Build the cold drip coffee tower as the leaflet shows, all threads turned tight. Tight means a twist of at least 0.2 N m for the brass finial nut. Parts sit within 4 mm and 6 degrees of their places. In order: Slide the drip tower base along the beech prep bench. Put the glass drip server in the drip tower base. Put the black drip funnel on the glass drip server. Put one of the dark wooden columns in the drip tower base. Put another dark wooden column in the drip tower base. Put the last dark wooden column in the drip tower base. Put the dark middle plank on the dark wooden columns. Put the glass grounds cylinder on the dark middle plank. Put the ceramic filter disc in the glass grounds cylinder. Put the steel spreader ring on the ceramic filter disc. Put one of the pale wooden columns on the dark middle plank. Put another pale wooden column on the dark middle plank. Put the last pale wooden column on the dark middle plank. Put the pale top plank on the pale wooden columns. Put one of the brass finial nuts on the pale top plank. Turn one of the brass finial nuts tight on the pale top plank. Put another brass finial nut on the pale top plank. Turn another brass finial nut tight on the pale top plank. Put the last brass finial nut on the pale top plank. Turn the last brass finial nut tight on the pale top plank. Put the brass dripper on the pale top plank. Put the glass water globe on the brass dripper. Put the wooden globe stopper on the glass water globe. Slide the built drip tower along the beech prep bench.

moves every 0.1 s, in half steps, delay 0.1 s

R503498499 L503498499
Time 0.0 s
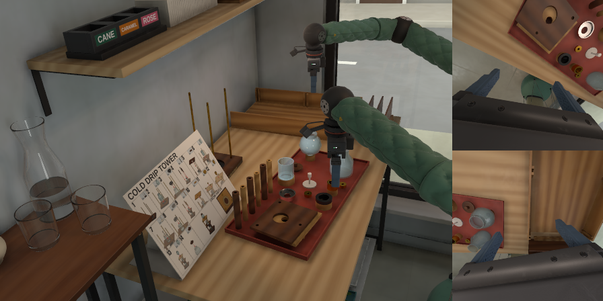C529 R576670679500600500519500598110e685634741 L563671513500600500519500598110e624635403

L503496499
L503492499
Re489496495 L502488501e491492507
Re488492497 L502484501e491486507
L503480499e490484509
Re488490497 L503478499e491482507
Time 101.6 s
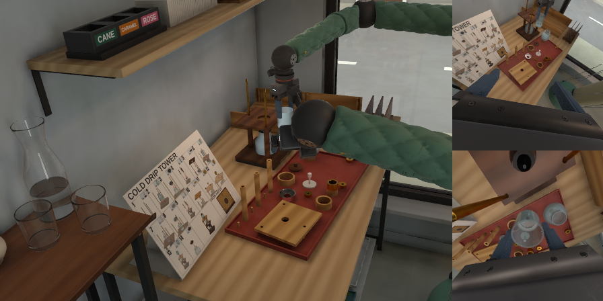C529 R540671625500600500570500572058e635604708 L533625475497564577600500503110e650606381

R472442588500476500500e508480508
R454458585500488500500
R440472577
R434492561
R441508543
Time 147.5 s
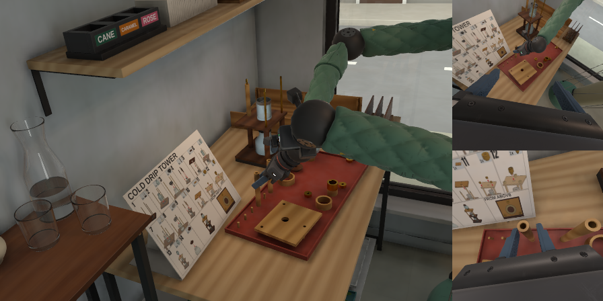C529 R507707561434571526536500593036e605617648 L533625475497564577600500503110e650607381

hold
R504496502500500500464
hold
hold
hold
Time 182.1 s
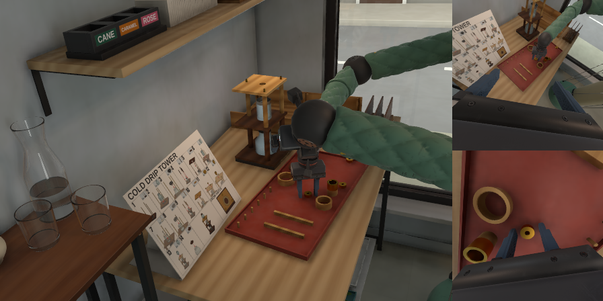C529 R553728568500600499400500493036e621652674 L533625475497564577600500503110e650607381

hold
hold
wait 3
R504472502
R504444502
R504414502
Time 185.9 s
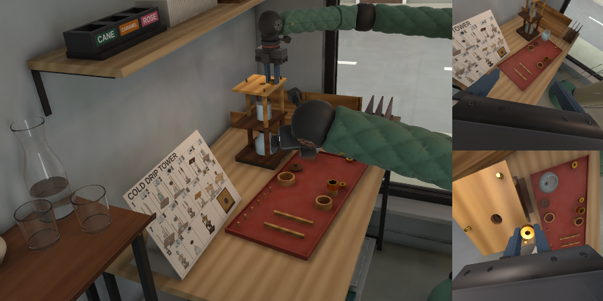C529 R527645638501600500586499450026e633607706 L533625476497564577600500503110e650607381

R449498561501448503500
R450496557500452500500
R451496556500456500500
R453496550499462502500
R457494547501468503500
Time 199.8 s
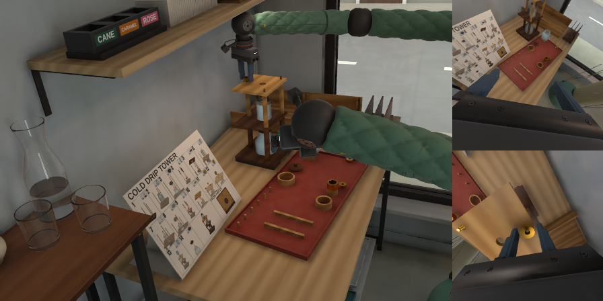C529 R507649659500600500420500560037e628610699 L533625476497564577600500503110e650607381

R502496501498388499500
R502496501500386500500
R504498502499386502500
R504496502499388502500
R504496502500386500500
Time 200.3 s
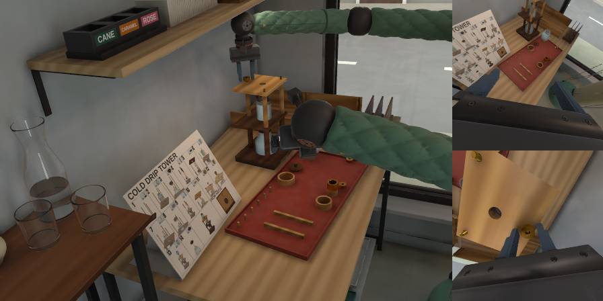C529 R507649659500600499407500464037e628609699 L533625475497564577600500503110e650607381

R504496502500388500500
R504498502500388500500
R504496502499388502500
R504496502499386502500
R503496503500386500500
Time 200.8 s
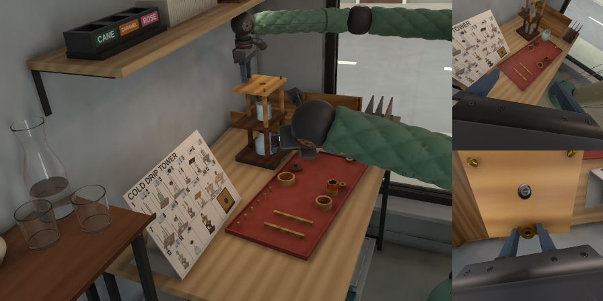C529 R507649659500600500472500404037e627608699 L533625475497564577600500503110e650607381

R504498502500388500500
R504498502500390500500
R504498502500388500500
R504496502500388500500
R504498502500386500500
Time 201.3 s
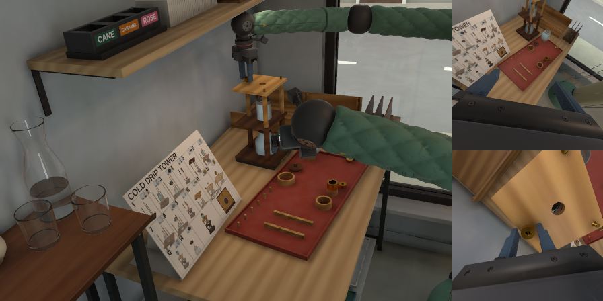C529 R507649659500600501566500425037e628607699 L533625475497564577600500503110e650607381

R504498502500386500500
R504496502498388499500
R504496502498388499500
R503498503500388500500
R502498501500388500500
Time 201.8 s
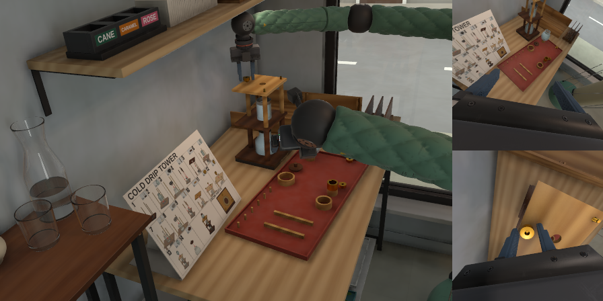C529 R507649659500600501596500528037e628607699 L533625476497564577600500503110e650607381

R502496501500388500500
R504496502500388500500
R504496502500386500500
R504498502500390500500
R504498502500388500500
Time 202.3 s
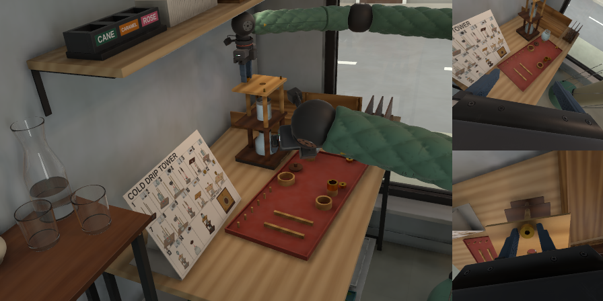C529 R507649659500600500527500596037e628606700 L533625476497564577600500503110e650607381

R503498503500408500473
R503496503500450500500
hold
hold
hold
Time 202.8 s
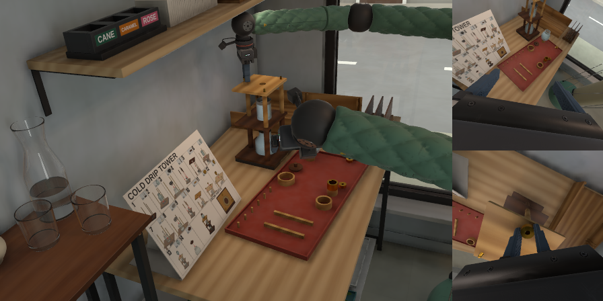C529 R507649659500600500485500599025e628606700 L533625475497564577600500503110e650607381

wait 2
R504496502500544500500
R504496502500590500500
R504496502500610500500
R503496503499610502500
R503496503499614502500
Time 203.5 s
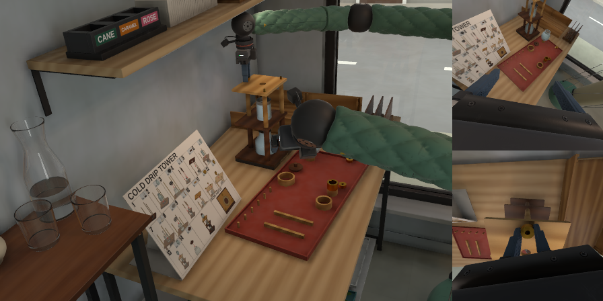C529 R507649659500600501544500590025e628606700 L533625475497564577600500503110e650607381

R503496503500614500500
R503496503500612500500
R503496503500612500500
R503496503500614500500
R505496504500612500500
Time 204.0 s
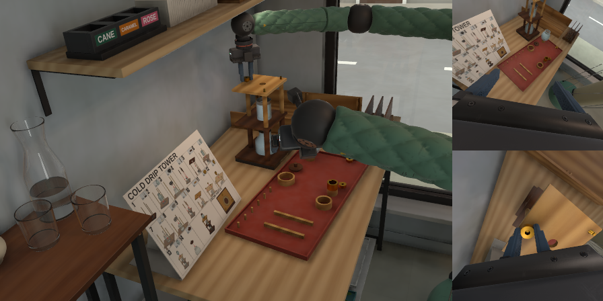C529 R506649659500600501598500519025e628607699 L533625475497564577600500503110e650607381

R505496504500614500500
R505496504500614500500
R505496504500614500500
R506496502500610500500
R506496502502612501500
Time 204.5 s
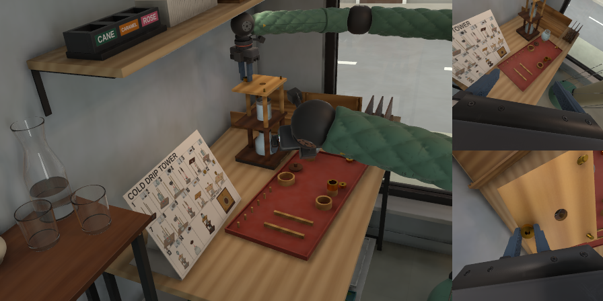C529 R506649659501600500567500426025e628608699 L533625475497564577600500503110e650607381

R506496502500614500500
R506496502500612500500
R506496502500610500500
R506496502500612500500e483502478
R506496502500612500500
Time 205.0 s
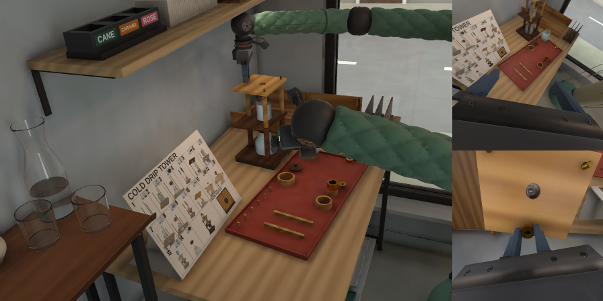C529 R506649659500600500464500407025e628609699 L533625476497564577600500503110e650607381

R506496502500614500500
R506496502500614500500
R506496502500614500500
R506496502500610500500
R504496502500612500500
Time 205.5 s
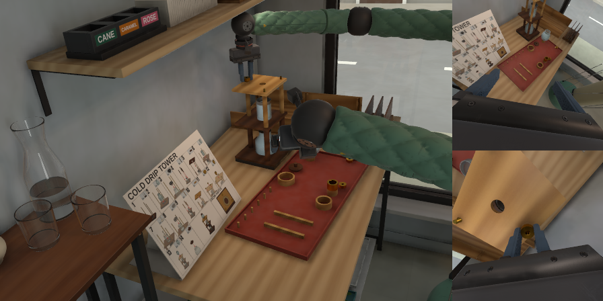C529 R506649659500600500401500483025e628610699 L533625476497564577600500503110e650607381

R504496502500610500500
R504496502500610500500
R504496502498612499500
R504496502498594499512
R504496502500552500500
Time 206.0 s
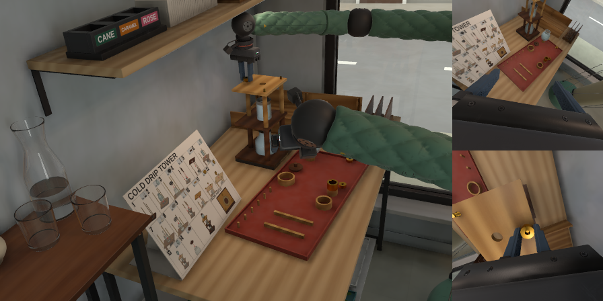C529 R507650659499600500432500574025e628611699 L533625476497564577600500503110e650607381

hold
hold
hold
hold
hold
R504498502500454500500
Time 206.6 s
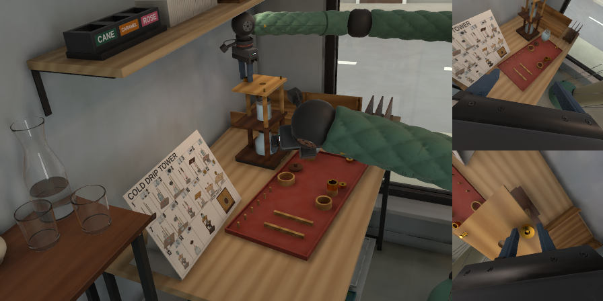C529 R506649659500600500443500582037e628611699 L533625476497564577600500503110e650607381

R504498502500410500500
R504496502500388500500
R504496502500388500500
R504496502500386500500
R504498502498388499500
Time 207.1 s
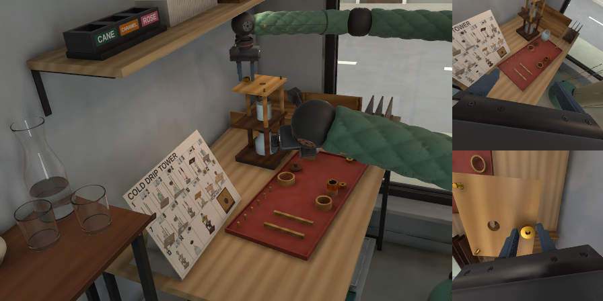C529 R507649659500600500400500503037e628610699 L533625475497564577600500503110e650607381

R504498502498388499500
R504498502500388500500
R504496502499386502500
R504496502499386502500
R504496502500388500500
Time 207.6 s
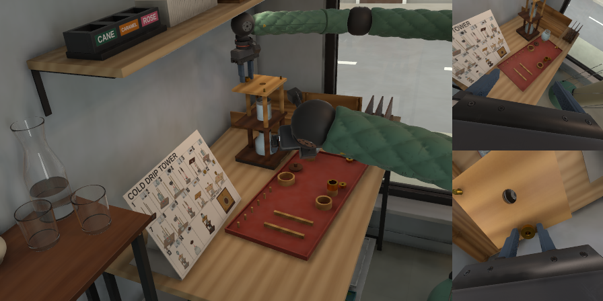C529 R507650659501600499437500423037e627609699 L533625475497564577600500503110e650607381

R502496501500390500500
R502496501500390500500
R503496503499386502500
R503498503499386502500
R503498503500388500500
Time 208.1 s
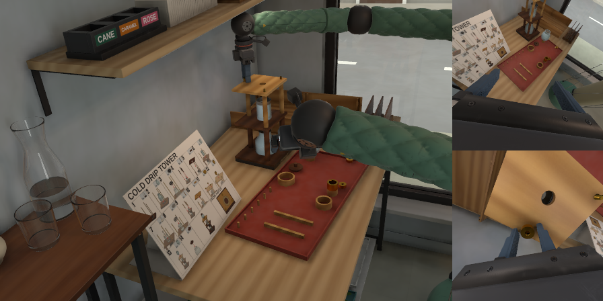C529 R507649659500600500532500405037e627608699 L533625475497564577600500503110e650607381

R504498502500386500500
R504496502500386500500
R504498502500388500500
R504498502500388500500
R504498502500386500500
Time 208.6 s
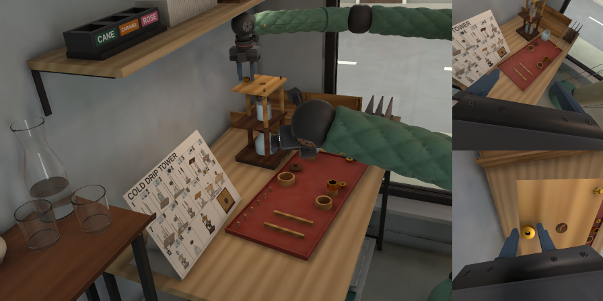C529 R507650659500600501599500488037e628607699 L533625475497564577600500503110e650607381

R504496502500388500500
R504496502500386500500
R504496502500388500500
R504498502500388500500
R504498502500388500500
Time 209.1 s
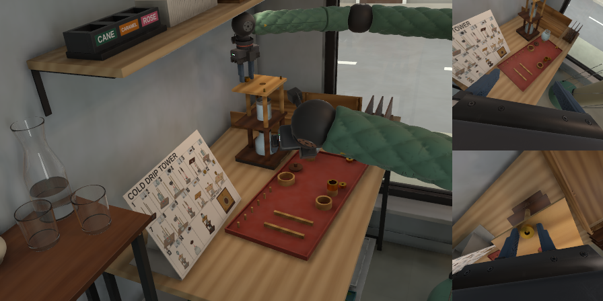C529 R507649659499600501570500571037e628607700 L533625476497564577600500503110e650607381

R503498503500386500500
R501496503500386500500
R502496501500408500473
R504496502500452500500
R504498502500486500500
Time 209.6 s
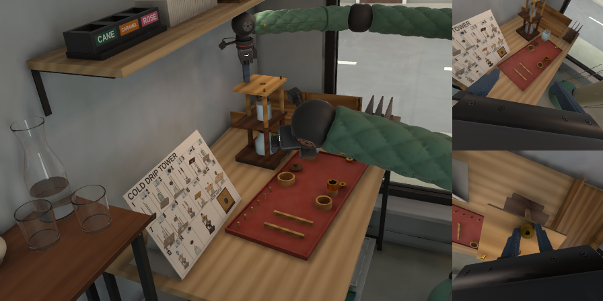C529 R506649659499600500485500599026e628606700 L533625476497564577600500503110e650607381

hold
hold
hold
R504498502500546500500
R504498502500590500500
R504498502500612500500
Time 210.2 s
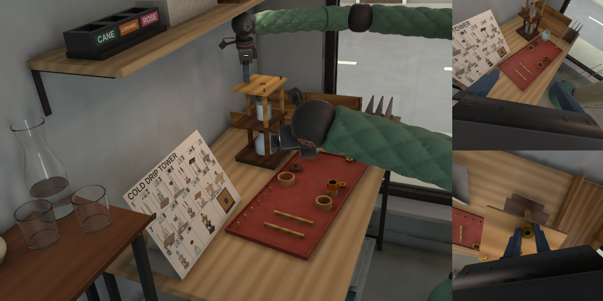C529 R506649659499600500515500599025e628606700 L533625475497564577600500503110e650607381

R504498502500612500500
R504498502500614500500
R504498502500612500500
R506498502500612500500
R506498502500612500500
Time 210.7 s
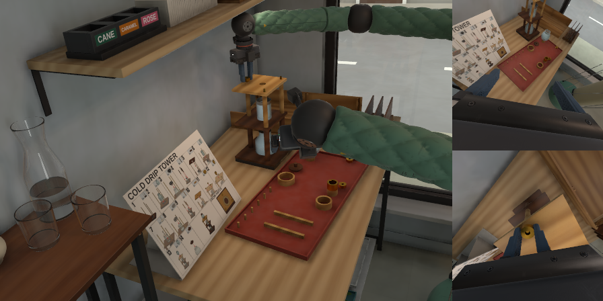C529 R506650659500600501592500539025e628607699 L533625475497564577600500503110e650607381

R506498502500614500500
R504498502500612500500
R504498502500614500500
R504498502500614500500
R506498502500612500500e485502479 Le483502510
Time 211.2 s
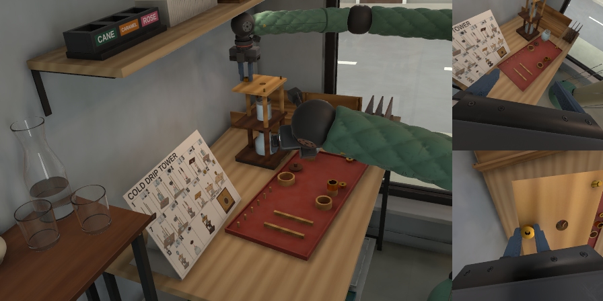C529 R506650659500600501587500450025e627608699 L533625475497564577600500503110e650607381

R506498502500612500500
R506498502500612500500
R506498502500612500500
R504498502500614500500
R504498502500614500500
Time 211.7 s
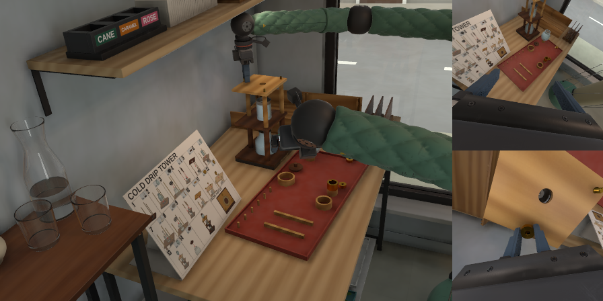C529 R506650659501600500504500400025e627608699 L533625475497564577600500503110e650607381

R504498502500614500500
R506498502500612500500
R506498502500612500500
R506498502500612500500
R504498502500612500500
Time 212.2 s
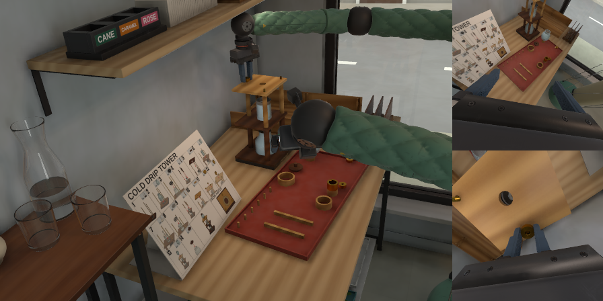C529 R506650659500600499411500454025e628609699 L533625475497564577600500503110e650607381

R504498502500612500500
R504498502500614500500
R504498502500612500500
R504498502500614500500
R504498502500612500500
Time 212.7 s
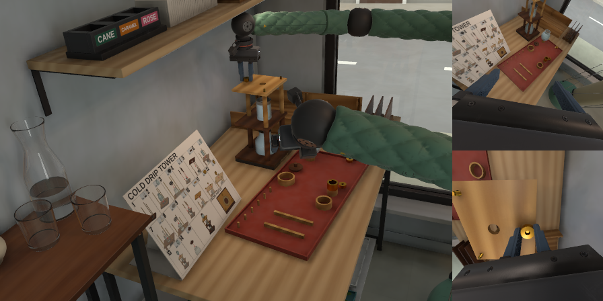C529 R506650659500600499409500541025e628610699 L533625476497564577600500503110e650607381

R504498502500594500512
R504498502500550500500
R504498502500516500500
hold
R504496502
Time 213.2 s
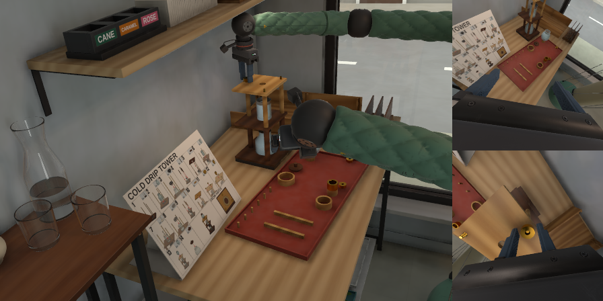C529 R506650659499600500443500582037e628611699 L533625476497564577600500503110e650607381

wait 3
R504498502500454500500
R504498502500410500500
R504496502500390500500
R504496502500386500500
R504496502500388500500
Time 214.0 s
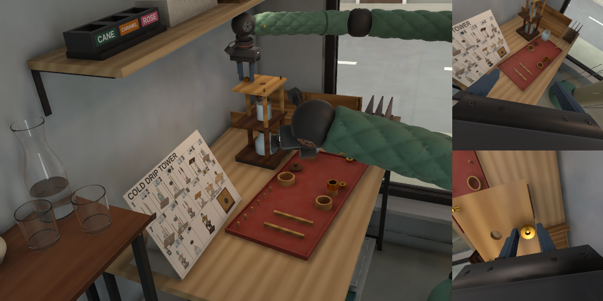C529 R507650659500600500406500533037e628610699 L533625476497564577600500503110e650607381

R504498502500388500500
R504498502500388500500
R504498502500390500500
R504496502500390500500
R504496502499388502500
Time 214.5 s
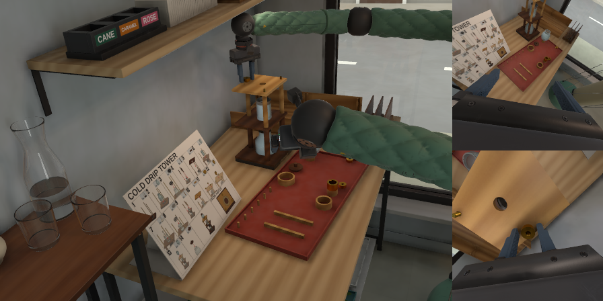C529 R507650659501600500421501438037e627609699 L533625475497564577600500503110e650607381

R504496502497384501500
R503496503500386500500
R501496503500386500500
R502496501500388500500
R504498502500386500500
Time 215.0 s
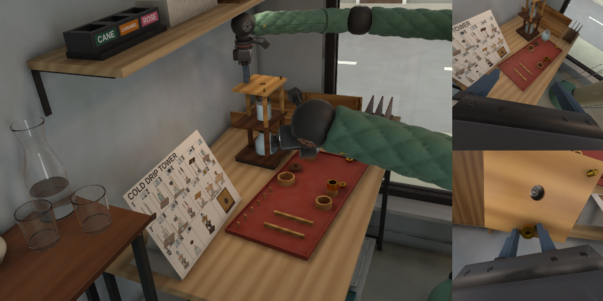C529 R506650659501600500513500401037e627608699 L533625475497564577600500503110e650607381

R504498502500388500500
R503498503500388500500
R504498502500388500500
R504498502498386499500
R504496502498388499500
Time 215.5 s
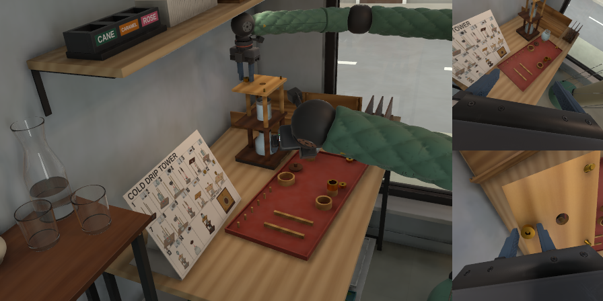C529 R506650659500600501586500450037e628607699 L533625476497564577600500503110e650607381

R504496502500390500500
R504498502500388500500
R504498502500386500500
R504496502500386500500
R504496502500388500500
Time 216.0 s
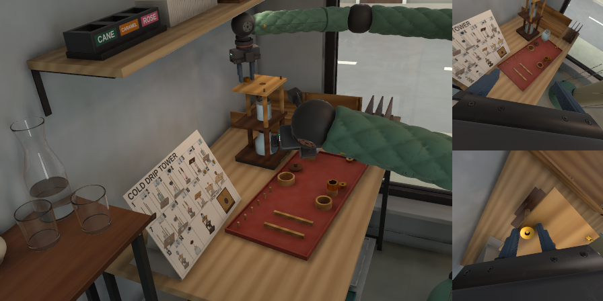C529 R507650659500600501583500556037e628607700 L533625475497564577600500503110e650607381

R503498503498388499500
R503498503498386499500
R502498501500386500500
R502496501500406500473
R504496502500450500500
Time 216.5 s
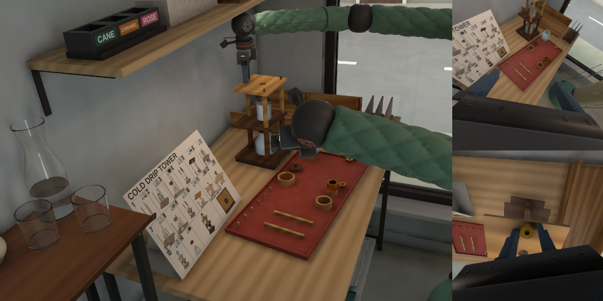C529 R506650659500600500507500600037e628606700 L533625476497564577600500503110e650607381

hold
hold
hold
hold
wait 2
R504498502499546502500
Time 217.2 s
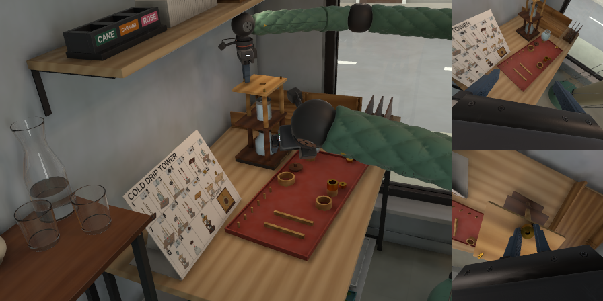C529 R506650659500600500485500599025e628606700 L533625475497564577600500503110e650607381

R504498502500592500500
R504498502500616500500
R504498502500616500500
R503498503500614500500
R503498503500616500500
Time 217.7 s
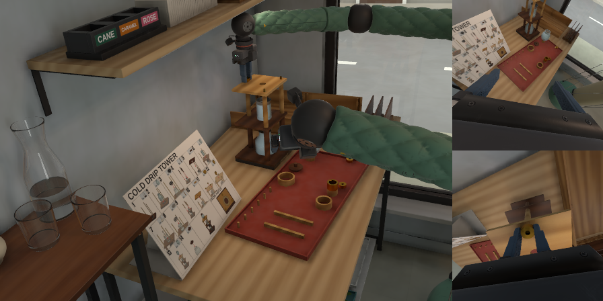C529 R506650659500600500571500571025e628607699 L533625475497564577600500503110e650607381

R503498503500616500500
R503498503500618500500
R505498504500616500500
R505498504500616500500
R506498502500616500500
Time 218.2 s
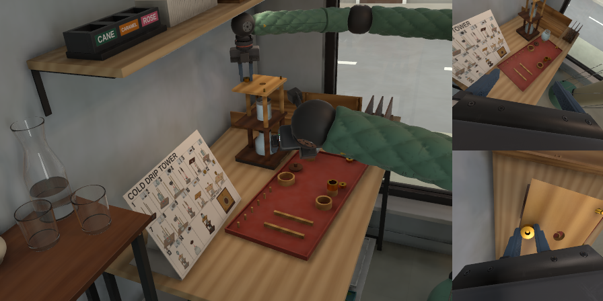C529 R506650659500600500596500474025e628608699 L533625475497564577600500503110e650607381

R506498502500616500500
R506498502500618500500e482500475 Le481502509
R506498502500618500500
R506498502500614500500
R506498502501614498500
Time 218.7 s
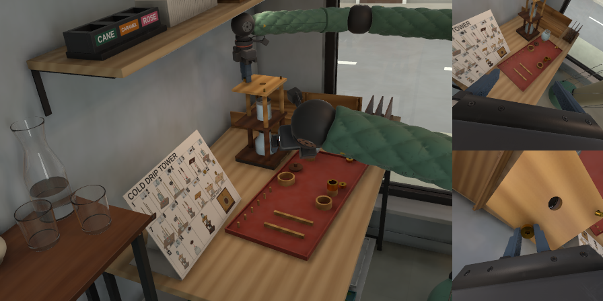C529 R506650659500600500524500403025e628608699 L533625475497564577600500503110e650607381

R506498502501614498500
R506498502500614500500
R506498502500590500500
R506498502500568500500
R506498502500556500500
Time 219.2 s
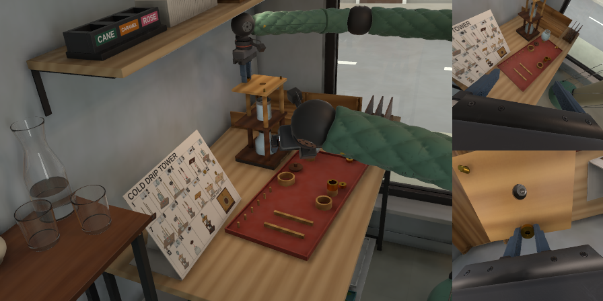C529 R506650659500600500447500415025e628609699 L533625475497564577600500503110e650607381

R506498502500554500500
R506498502500552500500
R504498502500552500500
R504498502500540500500
R504498502498526499500
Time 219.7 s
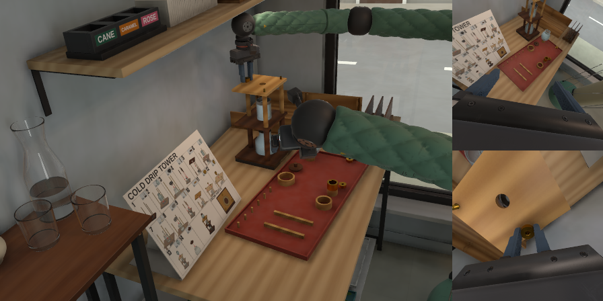C529 R506650659500600500414500449026e628609699 L533625475497564577600500503110e650607381

R504498502500492500500
hold
hold
hold
hold
R504498502500498500515
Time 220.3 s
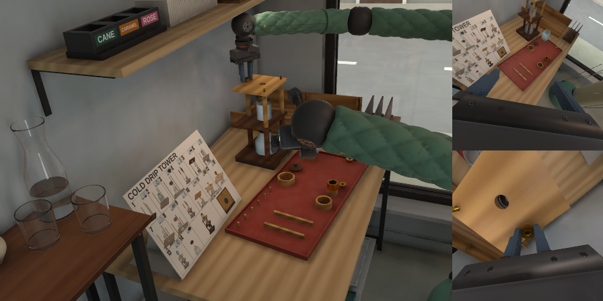C529 R506650659500600500415500447025e628609699 L533625476497564577600500503110e650607381

hold
hold
R504496502
R504490502
R504478502
R508470497
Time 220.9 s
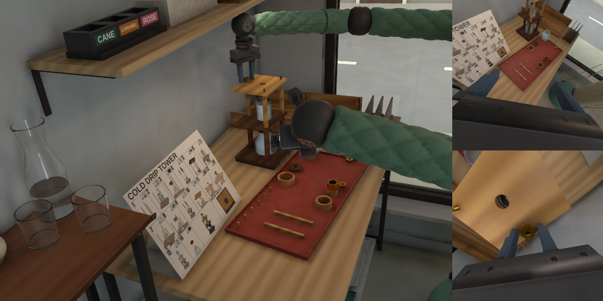C529 R507650659500600500416500447040e628609699 L533625476497564577600500503110e650607381

R521476487500498500500
R536488476500494500500
R550496467500492500500
R560498460500490500505
R567500454498488499500
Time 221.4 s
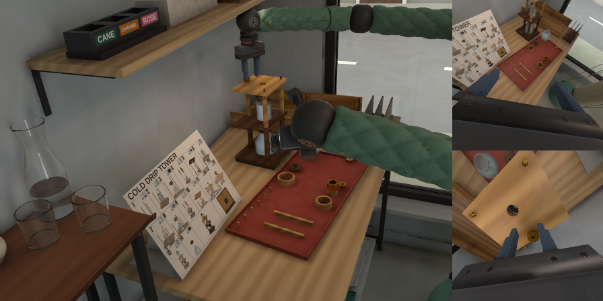C529 R514646653500600500418500443040e632608704 L533625475497564577600500503110e650607381

R571500447498486499500
R582504438500482500500
R588506434500478500500
R588508434498478499500
R588510434499478497500
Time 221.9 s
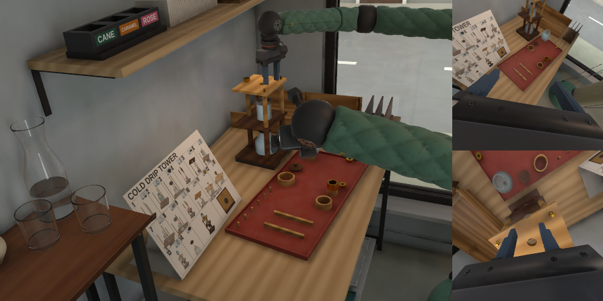C529 R534647638499600500428499431045e638611711 L533625475497564577600500503110e650607381

R589512435499476497500
R590516433498474499500
R592518434498474499500
R589520435499474497500
R590522433501474498500e494516493
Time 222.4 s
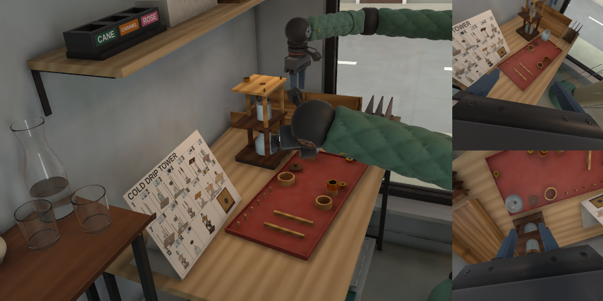C529 R557652620499600500445500417045e641615714 L533625475497564577600500503110e650607381

R589526435500474500500e494516493
R591532436498474499500e490520487
R587538441499474497500
R584544444499476497500
R582554443498476499500
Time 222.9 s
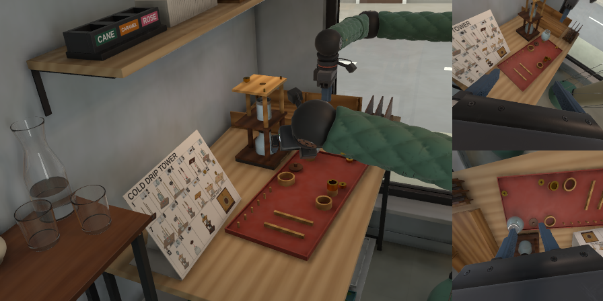C529 R579660603500600500466500406045e640620713 L533625475497564577600500503110e650607381

R573562448500478500500
R568572450500478500500
R556582454500480500500
R541592458498482499500
R519596465498486499500e485554468
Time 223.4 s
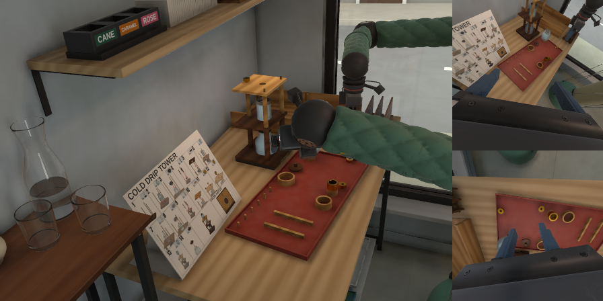C529 R595677591500600500483500401045e638629710 L533625475497564577600500503110e650607381

R503602467500490500500e484554465
R484600472e484556461
R471600475500498500500e484552461
R460592477
R458576481
